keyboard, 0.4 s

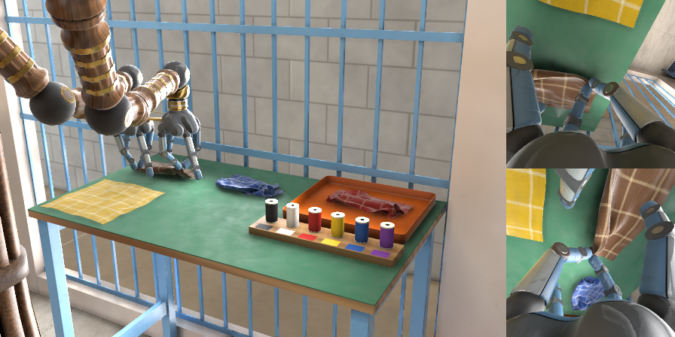R -235 584 1714, 0 100 0, 87 0 49, 0, tips 0 -10 175, 116 0 177, -1 9 174, -126 0 173. L -395 609 1815, 0 100 0, -87 0 -49, 0, tips 0 9 182, 126 0 172, 0 -9 182, -126 0 172. Base. Camera 618, -1 33 94, 100 2 0

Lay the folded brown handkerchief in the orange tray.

L> d1 r17 w2 index -4 0 2 ring 6 0 2
